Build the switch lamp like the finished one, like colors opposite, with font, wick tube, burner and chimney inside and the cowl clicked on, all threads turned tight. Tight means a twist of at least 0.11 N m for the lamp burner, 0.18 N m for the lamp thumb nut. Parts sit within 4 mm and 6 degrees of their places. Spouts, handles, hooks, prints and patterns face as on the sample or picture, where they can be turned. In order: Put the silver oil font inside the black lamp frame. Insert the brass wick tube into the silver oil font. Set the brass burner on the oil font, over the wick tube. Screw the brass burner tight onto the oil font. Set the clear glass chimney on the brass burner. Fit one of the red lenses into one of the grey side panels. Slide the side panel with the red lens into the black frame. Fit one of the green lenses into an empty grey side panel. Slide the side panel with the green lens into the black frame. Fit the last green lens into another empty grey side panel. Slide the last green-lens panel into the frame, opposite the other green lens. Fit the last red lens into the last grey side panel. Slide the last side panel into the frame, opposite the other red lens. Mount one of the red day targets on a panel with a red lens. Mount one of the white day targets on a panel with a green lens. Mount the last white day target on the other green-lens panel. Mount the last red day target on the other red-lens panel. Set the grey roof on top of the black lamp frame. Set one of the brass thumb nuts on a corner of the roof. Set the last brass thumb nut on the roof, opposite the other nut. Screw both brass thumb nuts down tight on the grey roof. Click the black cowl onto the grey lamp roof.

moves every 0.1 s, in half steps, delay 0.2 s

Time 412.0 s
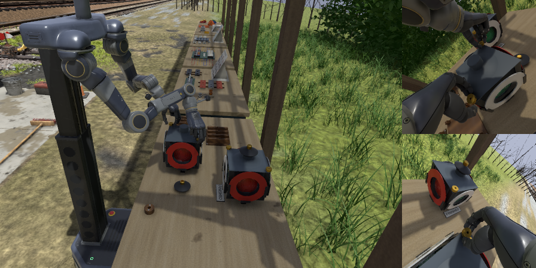C529 R506659521501600501544500410017t514531624i524564625m506562625r490543556l478542551e438625492 L469659561500600500402500520031t515476624i524430625m506430625r490460566l478461559e407630634

Rt503511497i499494498m500495498 Lt500492500i500509500m500508500
Rt499500500i500499500m500500501 Lt500498500i500501500m500501500
Rt499498500i500501500m500501500 Lt501491498i500505499m500504499r500500499l501500499
Rt499497500i500502500m500502500 Lt500496500i500501500m499500500r500500501l501500500
Rt500496500i500503500m500503499 Lt500500501i500501500m500499501
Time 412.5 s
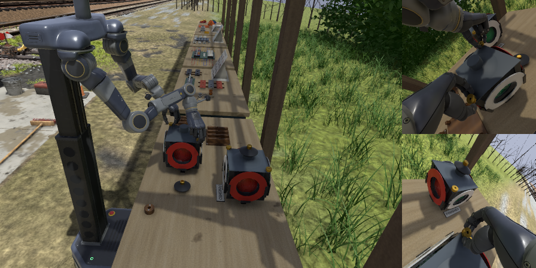C529 R506659521501600501544500410019t514530624i524565626m506563626r490543556l478542551e438625492 L469659561500600500402500520023t515472624i524434626m507434625r490460566l478461559e407630634

Rt500495500i500505500m500506500r500499502l500499501 Lt500495499i499504499m500503499r500500499
Rt501496500m501506499r500500504l501498505 Lt501486495i499508497m500507497r500500497l500500498
Ri500501499m501505499r500499504l500499504
Rm501501500r500497504l501498504 Lt501486496i499509498m500507498r500500497l501500497
Rr500497504l500499504 Li499508498r500500497
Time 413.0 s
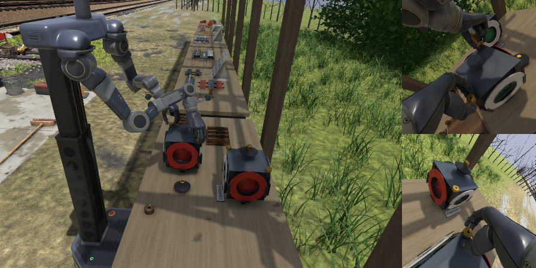C529 R507659522501600501545501411031t514524624i524571626m506570625r490543559l479540553e439625492 L469659561500600500402500520019t515469624i524435625m506436624r490460564l479461558e407630634

R498498498500478500500r500499504l501499504e494504480 Lt502486496r500500497l501499498
R498498498500438500500m500499500r500501503l500501503 L498498500t502485496r500500497l500500498
R496500496500410500500r500500502l500500502 L498498500500524500500
R494500496500400498500r500500502l500500501e443530433 L498500498502568500500t502484495i498508498r500500497l500500498
R496498498500402498500 L498500500500594500500i498509498l500499498
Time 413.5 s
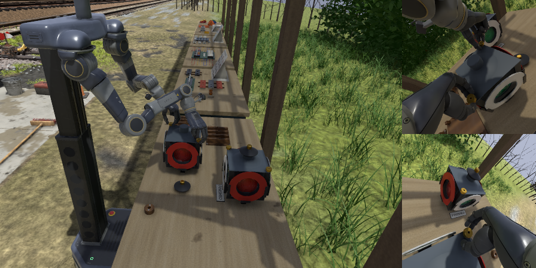C529 R507659522500600501570501428031t514524624i524570625m507571625r490541564l479539559e436627488 L469659561500600500403500522018t515469624i524436625m507436625r490460560l479461554e407630634

R498498500498410498500 L496500500498596500500t501482494m499507497r500499498
R498500500498416500500 L496500500498592502500t501481493i498511497m499508497l500499499
R498500498500418500500 L496500500500588502500t501480493i498512496r499499499l500499499e579394538
R498500496502422500500 L498500500500584500500m500509497r499499499
R496498496500422498500e505484458 L498500500500584500500t500481493l500499499
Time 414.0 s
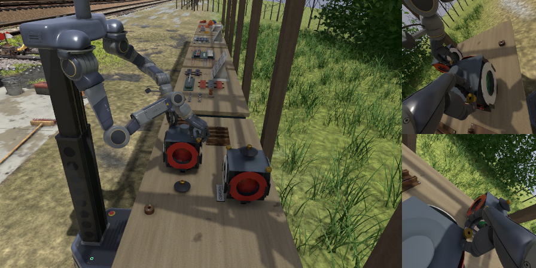C529 R506659522500600500600500506031t514524624i524570625m507570625r490540566l478539560e423633473 L469659562500600500451499587017t516468624i524435626m505436625r490459558l479460552e421607654

R496498496500418498500 L498500500500588500500
R498498496500414500500 L498500500500592500500r500499499
R500500498500408500500 L498500500500600502500
R500500500500402500500 L498500500500606502500
R500498500500400500500 L496500500500610502500e580488420
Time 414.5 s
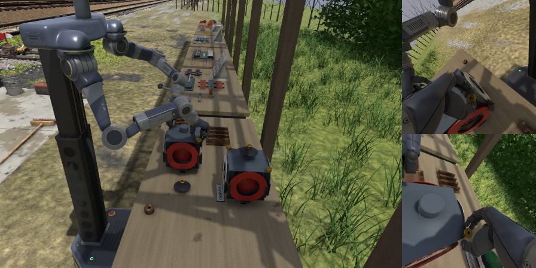C529 R506659521500600500567500574031t514524624i524570625m507570625r490540566l478539560e425628463 L469659562501600500530499595017t517468624i524435625m506436625r490458556l478458551e438594651

R498498500500398500500 L496500500500610500500
R498498502502398500500 L496500500502610500500e570476407
R498496502502398500500 L496500500502610500500
R498496502500398498500 L496500500502610500500e550472407
R498496502500410498500 L496500502502598500500
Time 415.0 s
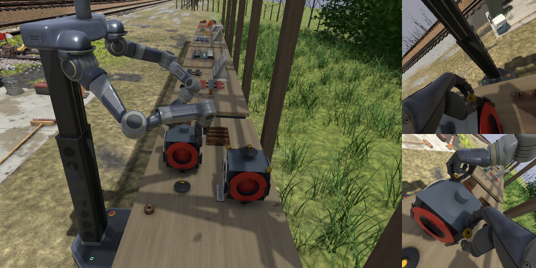C529 R507660521500600500480500598031t514524624i524570625m507570625r490540566l478539560e444613463 L470659561500600499597500525017t517468624i524435625m506436625r490458556l478458551e457591630

R496496502500446500500 L496500502502558500500t499481493r500499499
L496500502502520500500
hold
hold
hold
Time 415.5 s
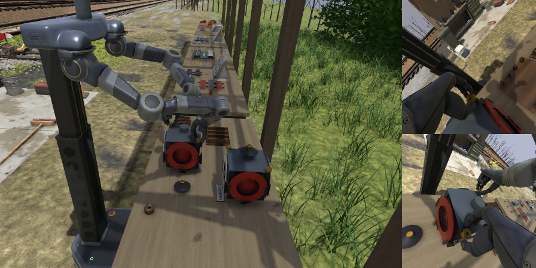C529 R507659521500600501433500574031t514524624i524570625m507570625r490540566l478539560e457600477 L469659561499600499595500469017t516468624i524436625m506436625r490457556l478458551e465587615

R498500500500500500500
L496498502
hold
hold
Rt501504500i500497500m500495500 Lt500486496i499508498m500506498
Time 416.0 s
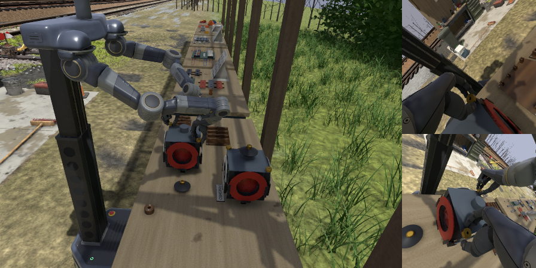C529 R507660521500600501433499574031t514524624i524570625m507570625r490540566l478539560e457600477 L469659561499600500595500469017t515468624i524436625m506436625r490457556l478458551e465587615

Rt501511500i500490500m500489500 L496498502t500496499i500502499m500502499
Ri500490500 Lt500501500i500499500m500499500
Rt500505499i499499500m500498499r500500499 L496498502t500502500i500497500m500497500
Rt501512496i498498499m499496497r500500497l501501498 Lt500502500i500496500m500496500
R496498500t502521492i498494497m499493495 Lt500503500i500496500m500496500
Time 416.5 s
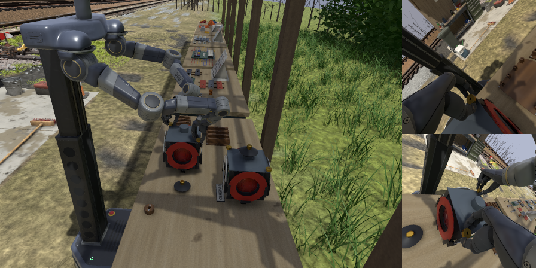C529 R507659521500600501433499574019t515529625i525563626m507563626r490540566l478539560e457600477 L469659561500600500595500469021t515471624i524435625m505436625r490457556l478458551e465587615

Ri499492497m499492496r500500497l501500497
Rt502521493i499489497m500489496r500500497l500500498 Lr500500501
Rl500500498 L496498500500490498500t500502500i500499500m500499500r500501502l500501501
Rr500500497l500500498 L496498502500452498500r500502506l501502505e487508532
R494498502500510500500m499490496l501501498 L496500504500412500500t500502500m501499500r500501504l500501504
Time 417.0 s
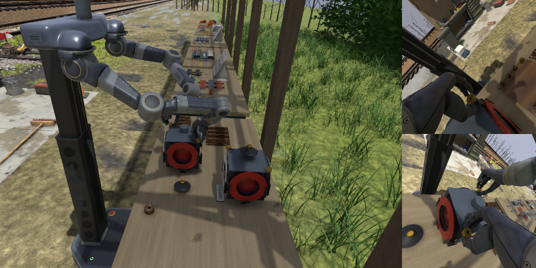C529 R507660521500600501433500574017t515531624i524564625m506563625r490540562l479539556e457600477 L469659561500600500595500470028t515474624i524431625m505431625r490457556l478458551e465587615

R494500502500546500500i498491497r500500497l500501498 L498500504500394500500r500503504l500501503e458524581
R494500500500582500500 L496500502498392500500r500502504l501502503
R494498500500598500500r500501498l500500498e427564431 L496498502498392500500e438522587
R494498500500602500500 L496498500500392500500l501501502
R494500502500602500500 L496498502500392500500r500499501l500500501e427514575
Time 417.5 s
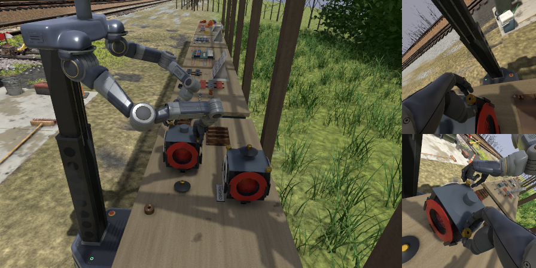C529 R507660521500600500469500595017t514531624i524563625m506562625r490540558l479541553e450608468 L469659561500600500586500551031t515476624i524430625m506430625r490461563l479461557e456592632

R494500502500600500500r499501499l500501499 L496498502500394500500r500499501
R496498502502594500500 L496498502500400500500r500499501l500499501
R496500502502590500500 L496500500500404500500r500499501
R496500502500586500500r500501499l500501499 L496500498500410500500l500499501e437530525
R496498502500582500500 L496498498498414500500r500500501
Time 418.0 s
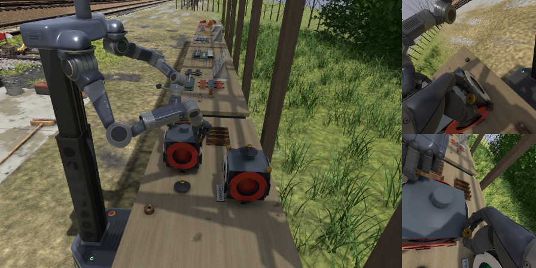C529 R507660521500600501556500583017t513531624i523563625m505563625r490542557l478541552e430623460 L469659562500600501505499600031t515476624i524430625m506430625r490460565l479461559e436595652

R496498502500580500500 L496498498500414500500e434572493
R496500504498580500500 L496500500500414500500
R496500504498582500500 L500500500500410498500
R496500502498590500500e523502540 L500500500502402498500
R496500502500598500500 L500498500502398500500
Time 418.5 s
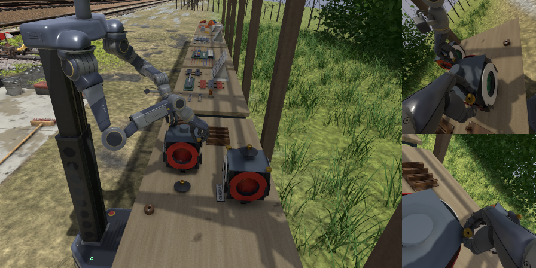C529 R507660521500600501598500521017t513531624i523563625m505563625r490543556l478542551e421632468 L468659561499600499431500572031t515476624i524430625m506430625r490460566l478461559e418610653

R498500502500600500500 L498498500502428500500
R498500502498602502500 L496500502502470500500
R498500504498602502500e567464567
R498498504498598500500
R496498504498566500500 L498502500
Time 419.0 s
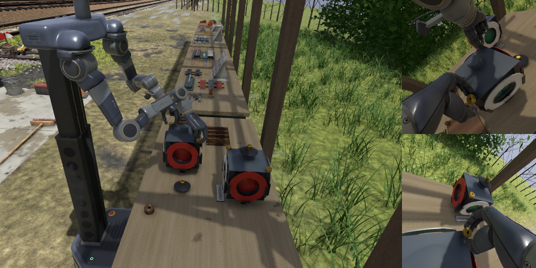C529 R507660521500600501576501435017t514531624i524564625m506563625r490543556l478542551e431630482 L468659561500600499402501520031t515476624i524430625m506430625r490460566l478461559e407630634

R496498502500526500500
Rt504519493i498489496
hold
hold
hold
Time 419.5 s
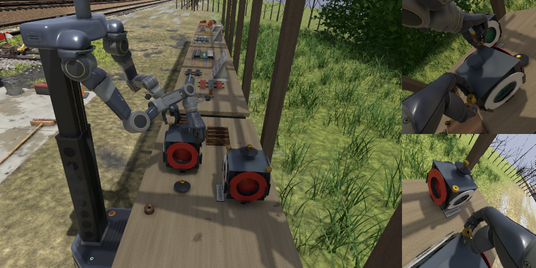C529 R507660521501600501545500411017t515532624i524564625m506564625r490543556l478542551e439625491 L468659561500600499402500521031t515476624i524430625m506430625r490460566l478461559e407630634

Rt501512496i499493498m500493497 Lt500494500i500506500m500506500
R498498502500500500500t500502500i500499500m500499500 Lt500496500i500504500m500503500
Rt500499500i500501500m500501500 Lt501493499i499503499m500503499r500500499l501500499
Rt500498500i500502500m500502500 Lt500497500i499500500m500505500r499500500l501500500
Rt500497500i500503500m500503500 Lm500504500
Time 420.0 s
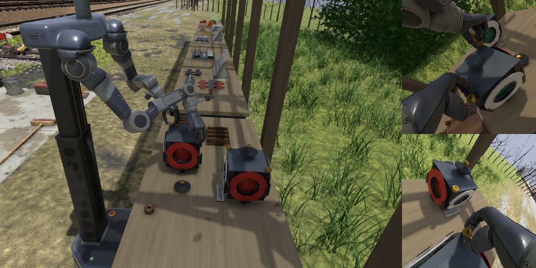C529 R507660521501600500545500411019t515531624i524566625m505565626r490543556l478542551e439624491 L468659561500600499402500521024t515472624i524434625m506433625r490460566l478461559e407630634

R498498500t500496500i500503500m500503500 Lt500499500i500501500m500501500
Ri500503500m500503500 Lt501491498i500505499m500503498r500500498l500500498
Ri500501500 Lr501500497
Rt500498500i500499500r500498502l500499501 Lt501491497i499505499m499504498l501500497
Rt500498500i500499500r500498506l501498505 Lt501489497i499506499m499505498r500500497
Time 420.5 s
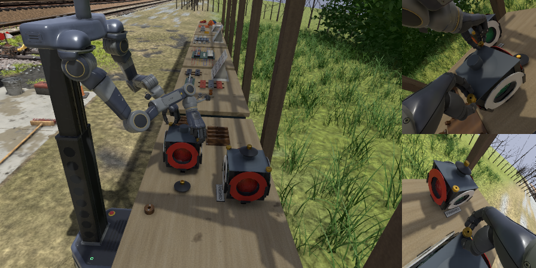C529 R507659522500600500545500411028t515527624i524570625m505569626r490543556l478542551e439624492 L468659561500600499402500521020t515469624i524434625m507435625r490460565l479461558e407630634

R498500498500484500500t500498500m501500500r500500505l500498503 Lt501488496i499507498m499506497r500500497l501499498
R498500498500446500500t500498500r500500503l501498505 Lt501486496i499509498m500508498r500500497l500500498
R496500496500416500500i500501500r500500502l501499504e455530435 L498500500502516500500m500508498r500500497l500500498
R494498496500404500500r500500502 L498500500502558500500t501485496r500500497l500500498
R494498498500402500500r500500502 L498500500500592500500t501484495i499509497m500508497l500499498
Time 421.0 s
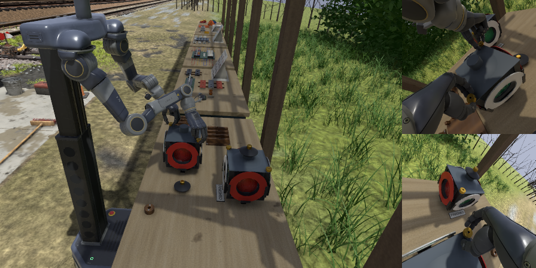C529 R507660522500600500567500426030t515524624i524569625m506570626r490541561l478539556e437626488 L468659561500600499402500522018t515468624i524435625m506435625r490460561l479460555e407630634

R498498500500408498500r500500502l500500502 L496502502498598500500t501482494i499510497m500509497r500499498l500499498
R498500500500416498500r500500502e463508455 L496502500498592502500t501481493i498511497m500510496
R498500498500420500500r500500502 L496500500500588502500r499499498l500499499
R498498496500422500500 L496500500500584500500r499499499l500499499e574410515
R498498496500422498500r500499501 L498500500500584500500
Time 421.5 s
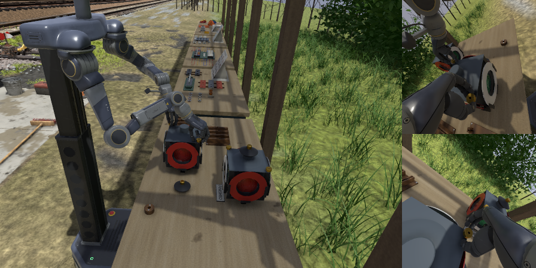C529 R506660522500600500600500502031t515524624i524570625m506570626r490541565l479539559e423632473 L469659562500600500448499585017t516467623i524435625m506435625r491459558l479459552e420608653

R496498498500420498500 L498500500500586500500
R496498498500418500500 L496500500498590500500i499512496r500498499
R498500498500412500500 L496500500498598502500
R500500498500404500500 L496500498500606502500
R500498500500400500500 L496500498500610500500e582486422
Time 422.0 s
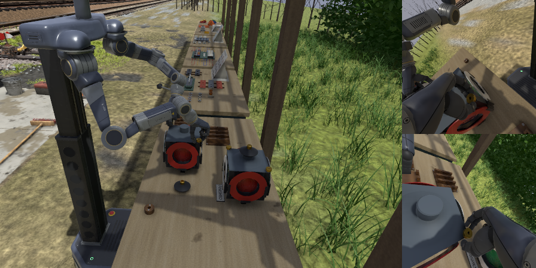C529 R506660521500600500571500570031t515524624i524570625m506570626r490540566l479539560e424628462 L469659562501600500526500597017t516467624i524435625m506436625r490458556l478458551e437594652

R498498502500400500500 L496500500500610500500
R496496502502400500500 L494500500500608500500e572474409
R494496502502400500500 L494500500500608500500
R496498502500400500500m500501500 L494500500500608500500t501480493i498509497e550474409
R498496504500404498500 L496500500500604500500
